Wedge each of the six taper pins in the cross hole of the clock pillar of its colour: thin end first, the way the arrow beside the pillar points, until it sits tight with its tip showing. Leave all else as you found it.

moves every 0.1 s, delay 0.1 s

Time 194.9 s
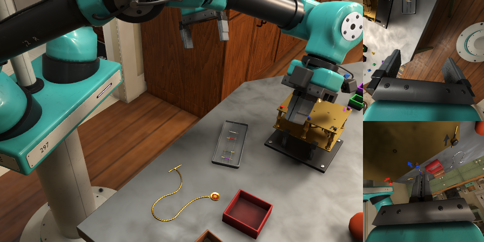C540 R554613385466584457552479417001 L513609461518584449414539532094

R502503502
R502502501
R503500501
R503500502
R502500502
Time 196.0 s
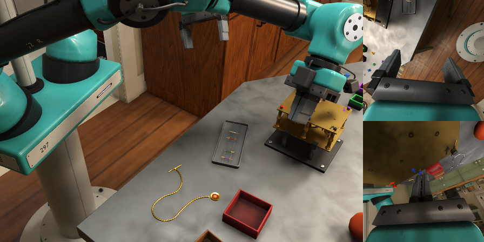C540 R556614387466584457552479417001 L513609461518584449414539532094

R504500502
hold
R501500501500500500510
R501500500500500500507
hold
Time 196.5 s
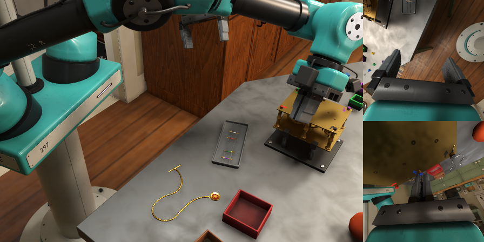C540 R557614387466584457552479417008 L513609461518584449414539532094

hold
R499500500501499499500
R497501497505495494500
R495502495508491489500
R496503495511488486500
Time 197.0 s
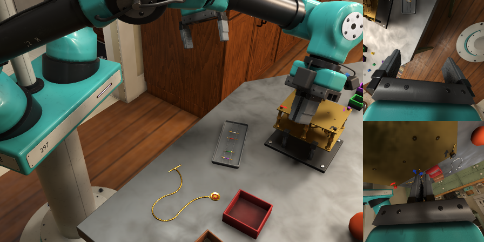C540 R556614386476589461557480420006 L513609460518584449414539532094

R499503497513486485494
R501502498512486485500
R502502499511488486500
R502502500507493492500
R503501501
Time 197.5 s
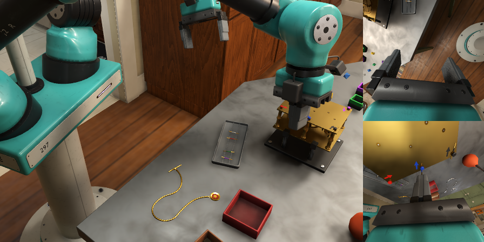C540 R556616385505597477568480430000 L513609460518584449414539532094

R505500503
R506499503
R507500505
R506501506
R506501506
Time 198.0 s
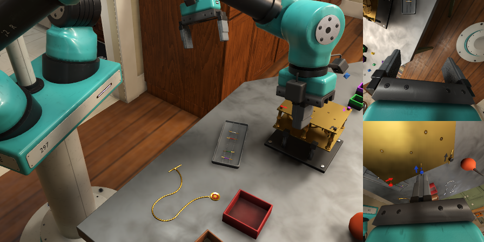C540 R558616386504597477568481430000 L513609460518584449414539532094

R506502506
R506502506 L501500499
hold
L500500500
R506502506
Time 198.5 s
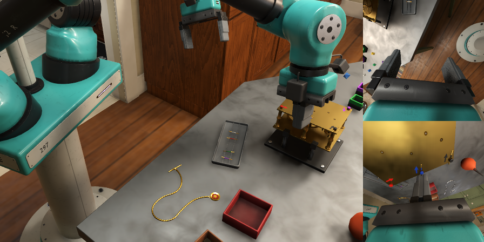C540 R558616387503597477569481430000 L513609460518584449414539532094

R505502506
R501501503
R497500499501499498510
R494498495500494499508
R492497491497488500500 L500500500
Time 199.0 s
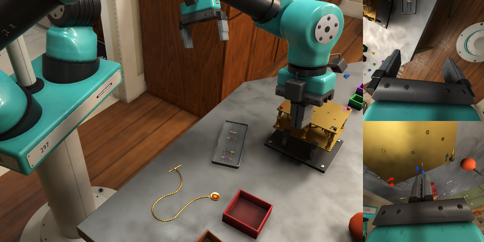C540 R557616386505597477571480433010 L513609461518584449413539532094

R488496487494478500500
R483497484492468502500 L500500501
R480497484490460503500
R479498488489455504500
R479499493489454505500 L500500500
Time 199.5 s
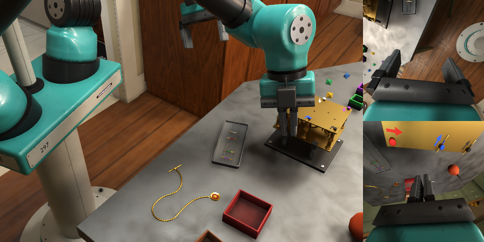C540 R548614378520593469597477492006 L513609461518584448414539532094

R480502499490454506500
R481508506491453507500
R481515512492453507500
R480524518493453506500
R481531521494455506500
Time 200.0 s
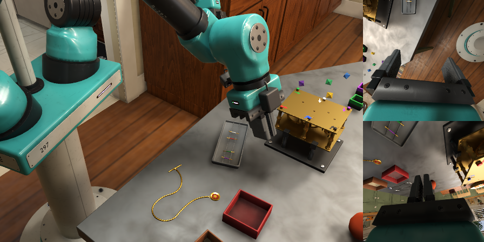C540 R537620382534592478567493574006 L513609461518584449414539532094

R483535521496461505500
R487534518498470503500
R492526512499482502500 L500500499
R497518505500493501500
R500509501
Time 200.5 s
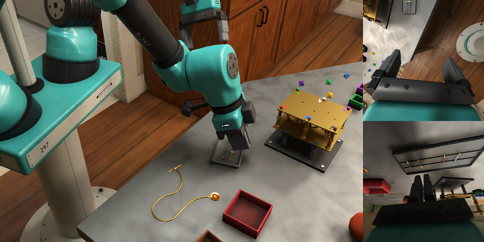C540 R531636390536593491525500597006 L513609460518584449414539532094

hold
hold
R500503500
R500506500
R500506500
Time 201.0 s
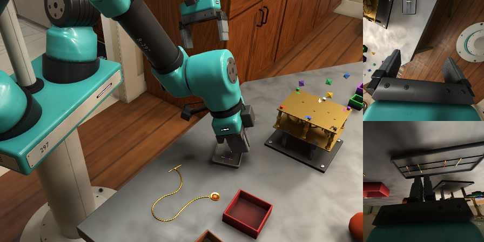C540 R531637390536593491525500597006 L513609460518584449414539532094

R500505500
hold
hold
R500500500
R500501500500500500494
hold
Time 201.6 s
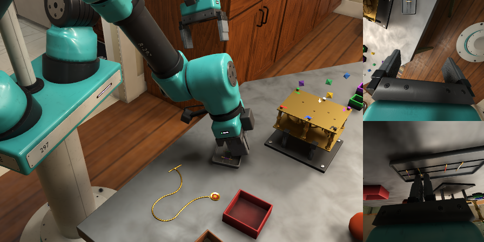C540 R531639391536593491525499597006 L513609460518584449414539532094

hold
hold
hold
hold
R501491501498499500500
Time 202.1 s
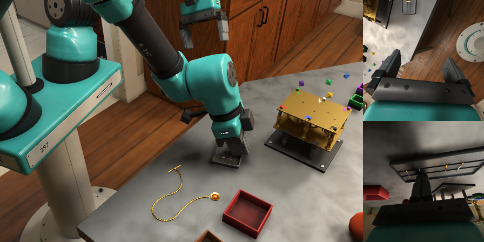C540 R531639391536593491525499597001 L513609460518584449414539532094

R503481503496496501500
R508471509489488504500
R514465516483481507500
R515467520482477510500
R514474519484476512500
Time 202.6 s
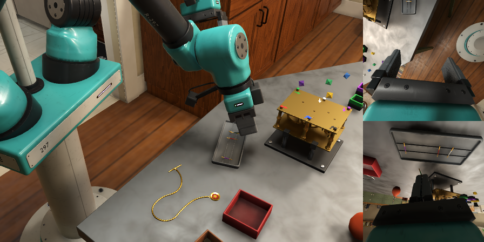C540 R536624396531593480498522598001 L513609460518584449414539532094

R514479519486476514500
R514483519490474516500
R513487519493473517500
R513490518495471517500
R513493519499469517500
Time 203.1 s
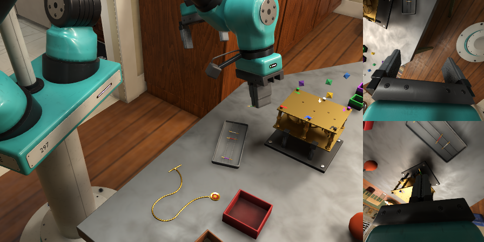C540 R543615407515596476444529577001 L513609460518584449414539532094

R511496518503469517500
R510498517506467516500
R510499516509465514500
R509499516511464512500
R508498515514463509500
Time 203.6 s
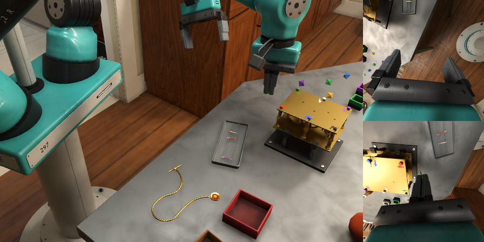C540 R548614415500600491406503534001 L513609460518584449414539532094

R508498513516462507500
R508498512517462504500
R507497511519462501500
R507496509521461498500
R507498508522462496500
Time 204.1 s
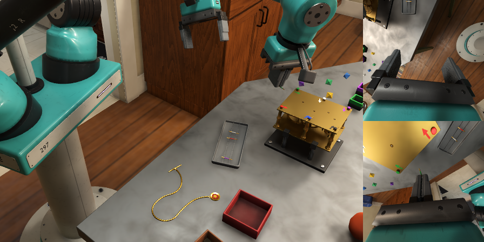C540 R552612423487597522411498455001 L513609460518584449414539532094

R507500506521465494500
R505501504516475494500
R503502502510484495500
R501502501505492498500
hold
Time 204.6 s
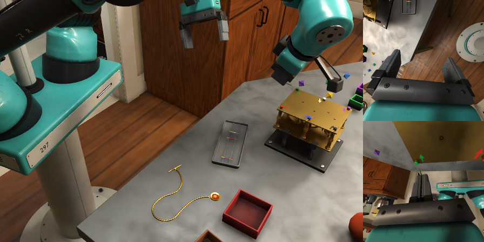C540 R555613425481590540437520425001 L513609460518584449414539532094

hold
hold
R501502500
R501504500
R502504499
R502503498
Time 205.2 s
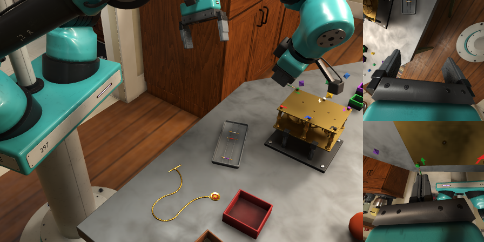C540 R555614425481590540437520425001 L513609460518584449414539532094

R502502498
R502501498
R503500498
R503500498
hold
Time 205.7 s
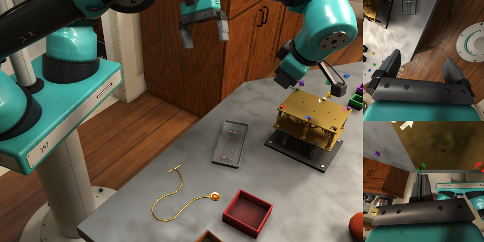C540 R557614424481590540437520425001 L513609460518584449414539532094

hold
hold
R502500498
R503500497
R504500496
R504500496
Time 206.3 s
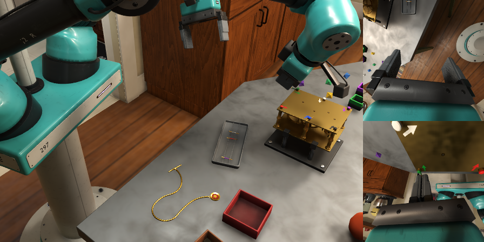C540 R558614423481590540437520425001 L513609460518584449414539532094

R503500497
R502500498500500499510
R502500499500500500508
hold
hold
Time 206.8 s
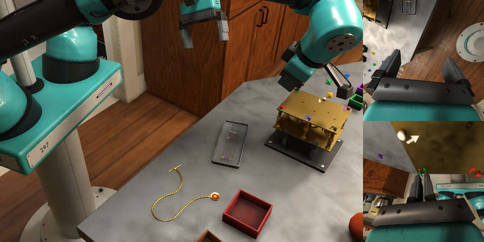C540 R559615422481590540437520425008 L513609460518584449414539532094

R499500500499500499500
R497501502496501495500
R495501504493502492500
R496501503492502489500
R499503502491502488493
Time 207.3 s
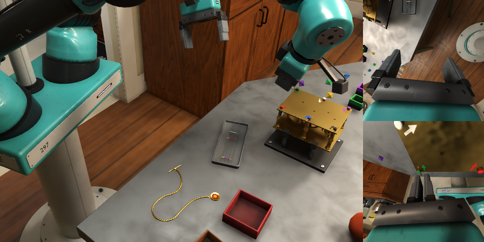C540 R557615423489593534438520424008 L513609460518584449414539532094

R500503500490502488500
R500502500491501490500
R502500499495501494500
R503501498
R504501496
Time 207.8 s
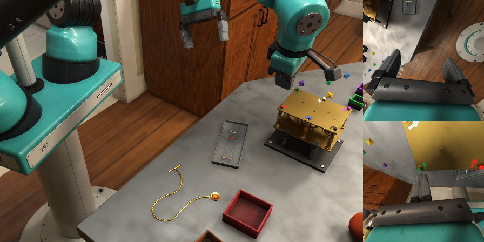C540 R558616423506598521439521423000 L513609460518584449414539532094

R506501495
R507500494
R508500493
R510501492
R511501492
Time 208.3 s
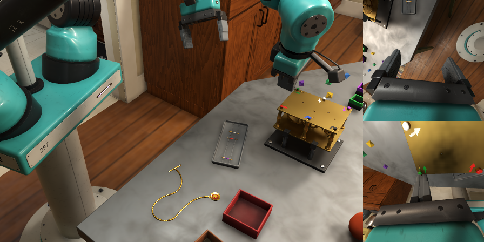C540 R559616422504597522439520423000 L513609460518584449414539532094

hold
hold
R504500497
R497499501499500497510
R489496501499499498508
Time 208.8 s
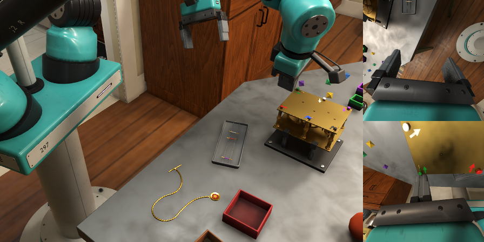C540 R558616422505597522439520423000 L513609460518584449414539532094

R481494500498498500500
R468488496498496502500
R455483494498493503500
R446478490498491505500
R443476487498489507500
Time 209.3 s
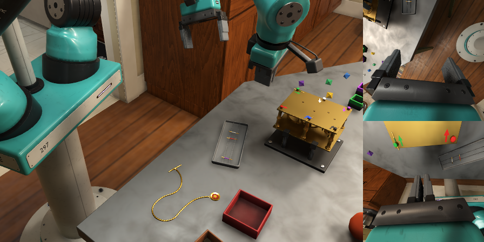C540 R539609420499598519447515417006 L513609460518584448414539532094

R446475483499487508500
R454477479499485509500
R473486474499483510500
R491498473500484510500
R500518480501489507500
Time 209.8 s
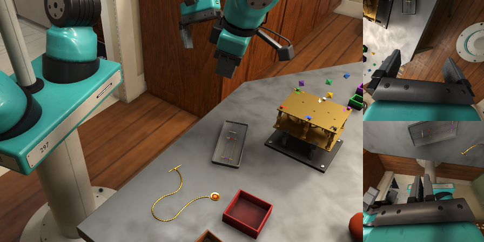C540 R520600407480597514470508405006 L513609460518584449414539532094

R503536489500494504500
R503551496
R501559499
R500556500
R500546500
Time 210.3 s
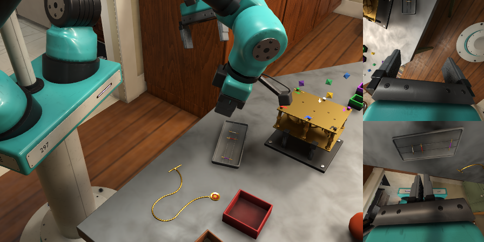C540 R520624404475596513475507403006 L513609460518584449414539532094

R500533500
R500520500
R500509500
R500502500
hold
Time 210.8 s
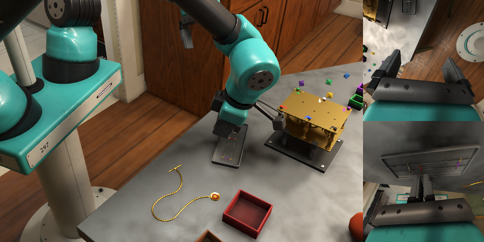C540 R520637404475596513475507403006 L513609460518584449414539532094

hold
R500503500
R500506500
R500506500
R500504500
R500503500
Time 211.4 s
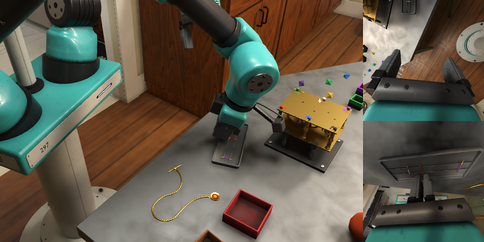C540 R520639405476596513475507403006 L513609460518584449414539532094

hold
hold
R500500500500500500494
hold
hold
hold
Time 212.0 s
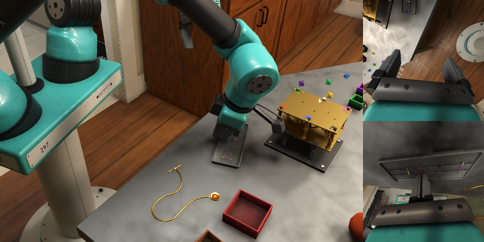C540 R520639405476596513475507403001 L513609460518584449414539532094

hold
hold
R500492500
R500483500
R504470501500502500500
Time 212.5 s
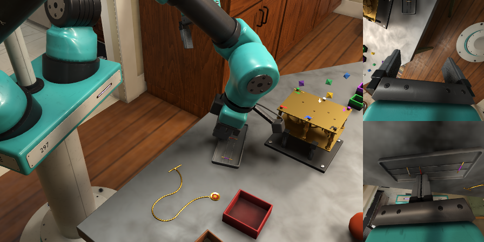C540 R520637404476596513475507403001 L513609460518584449414539532094

R510460502500506500500
R522454504501512499500
R532456506502518500500
R536469507502520500500
R535484506502518500500
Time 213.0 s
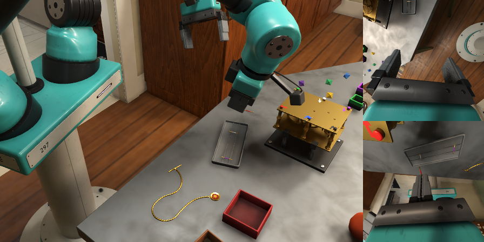C540 R531615407480596519455508411001 L513609460518584449414539532094

R526495505502513501500
R514502503502507500500
R506503501
R502502500
R500500500500500500500
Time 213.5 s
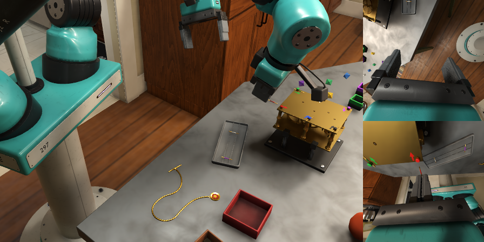C540 R541613408483595525441510420001 L513609460518584449414539532094

R500500500
hold
R501502499
R502503498
R502504498
R502503498
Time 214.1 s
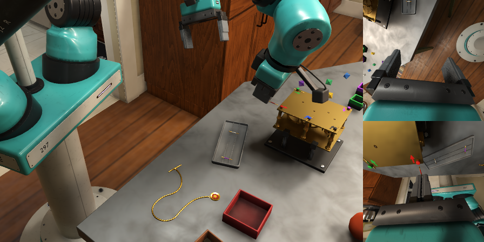C540 R542614408483595525441510420001 L513609460518584449414539532094

R502502498
R502501498
R502500498
R503500498
hold
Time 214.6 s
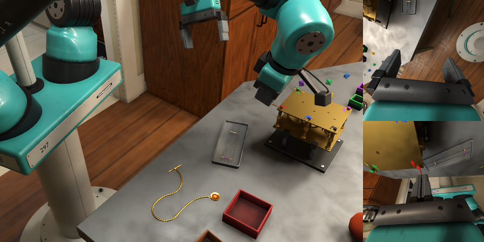C540 R543615407483595525441510420001 L513609460518584449414539532094

hold
hold
R501500499
R503500497
R504500496
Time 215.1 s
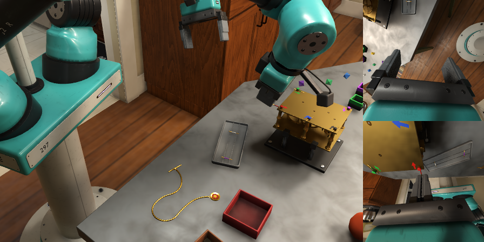C540 R544615406483595525441510420001 L513609460518584449414539532094

R504500497
R504500498
R502500498500500500510
R501500499500500500507
hold
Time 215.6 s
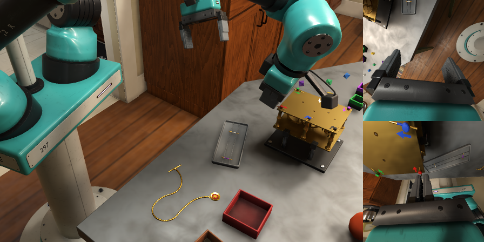C540 R545615405483595525440510420006 L513609460518584449414539532094

hold
R500500500499500499500
R498501502498501497500
R496502504496502495500
R497501503494502493500
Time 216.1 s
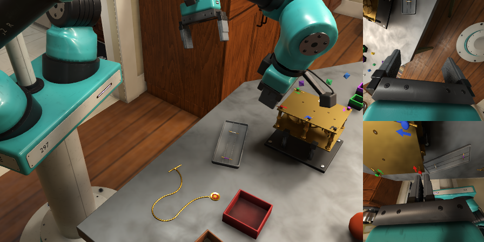C540 R544615406487597522440510421006 L513609460518584449414539532094

R499502501494502492494
R500502500494502492500
R500502500495502494500
R502500499497501496500
R503500497
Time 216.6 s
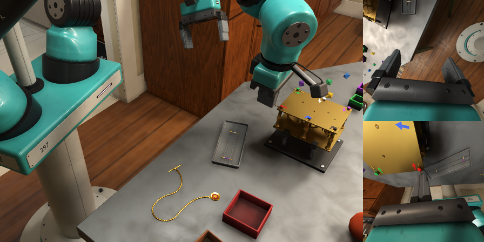C540 R544616406500599513439510422000 L513609460518584449414539532094

R504501497
R506501495
R507501494
R508500493
R510501492
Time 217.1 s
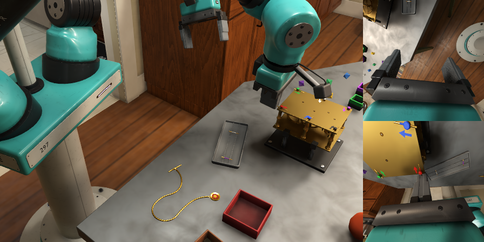C540 R546616405498599513439510422000 L513609460518584449414539532094

R511501492
hold
hold
R504500497
R497499501499500497510
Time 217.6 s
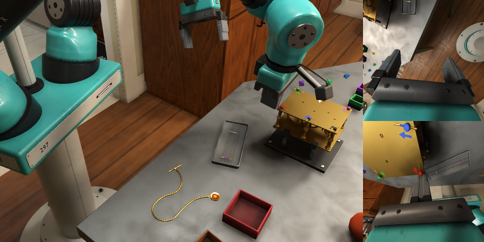C540 R546616405497599514438509422000 L513609460518584449414539532094

R490496502499499499508
R482493501499498501500
R470487498499497504500
R457481496500495507500
R449475493501492510500
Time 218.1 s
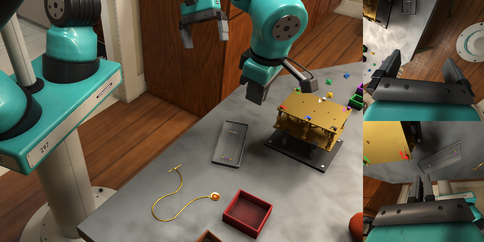C540 R532611405493599513442506419006 L513609460518584449414539532094

R446472489502489512500
R456473483504488514500
R470478477505488516500
R490489473505488516500
R504502474505489514500
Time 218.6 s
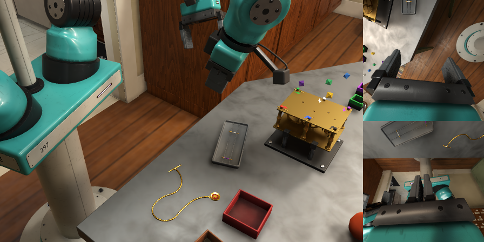C540 R514598394466593514460500408006 L513609460518584449414539532094

R508522482504493510500
R505539491
R503553496501499502500
R501559499
R501555500
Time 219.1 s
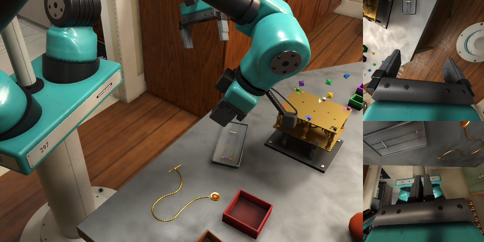C540 R516617389456588516466500406006 L513609460518584449414539532094

R500545500
R500531500
R500519500
R500508500
R501502500
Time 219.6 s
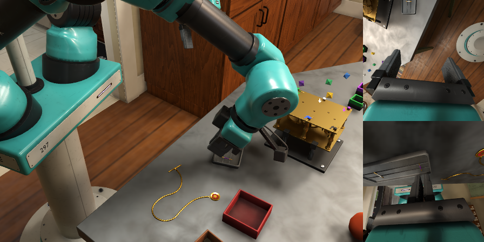C540 R516636389456588516466500406006 L513609460518584449414539532094

hold
R500500500
hold
R500502500
R500505500
R500506500
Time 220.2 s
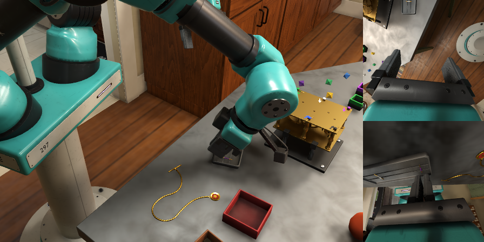C540 R516637389456589516466500406006 L513609460518584449414539532094

R500505500
hold
hold
R500500500500500500494
hold
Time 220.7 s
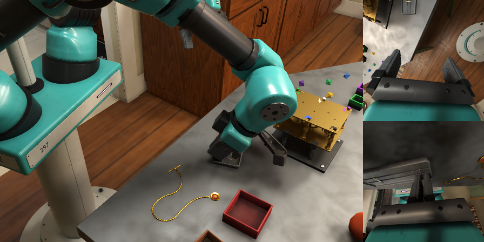C540 R516638389456589516466500406006 L513609460518584449414539532094

hold
hold
hold
hold
R501492500
R503481501499502499500
